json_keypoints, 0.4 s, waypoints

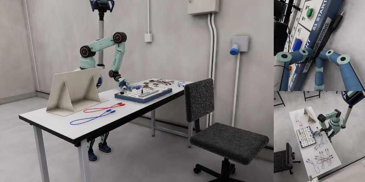R 438 61 774, 85 -12 -51, -50 9 -86, 14, tips 0 -25 146, 9 5 147, -9 5 148. Base. Camera 1603 -1239 1174, -62 75 -23, 78 63 -3
{"arm": {"points": [335.8, 75.4, 835.6, 446.6, 59.6, 788.9, 429.2, 62.7, 759.3], "thumb": [0.0, -25.1, 145.7], "index": [9.0, 5.0, 146.8], "middle": [-9.0, 5.0, 147.9]}, "base": [0.0, 0.0, 0.000]}

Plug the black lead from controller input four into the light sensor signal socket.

{"arm": {"points": [335.9, 75.2, 835.4, 448.4, 59.1, 791.7, 427.6, 62.8, 756.2], "thumb": [0.0, -37.2, 146.8], "index": [8.3, 5.2, 146.5], "middle": [-9.0, 5.5, 146.9]}}
